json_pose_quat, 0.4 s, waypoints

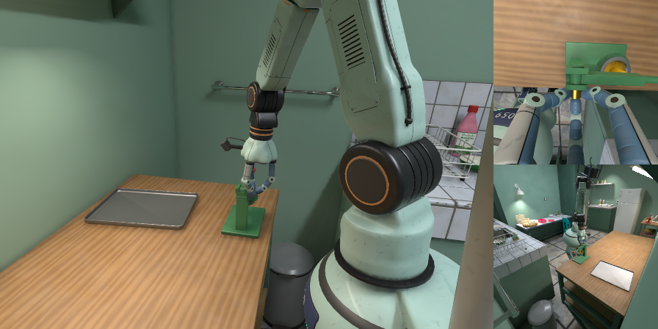R 233 -253 963, 5 -1 -100, -47 -88 -2, 11, tips 0 -16 147, 14 9 147, -6 4 144. Base. Camera 137 503 1324, 15 -92 -36, -98 -17 4
{"arm": {"position": [0.233, -0.253, 0.963], "rotation": [0.002, -0.970, 0.241, -0.027], "gripper": 0.011, "thumb": [0.000, -0.016, 0.147], "index": [0.014, 0.009, 0.147], "middle": [-0.006, 0.004, 0.144]}, "base": [0.000, 0.000, 0.000]}

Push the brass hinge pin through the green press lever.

{"arm": {"position": [0.227, -0.253, 0.964], "gripper": 0.000, "thumb": [0.000, -0.011, 0.145], "index": [0.009, 0.002, 0.144], "middle": [-0.006, 0.003, 0.144]}}
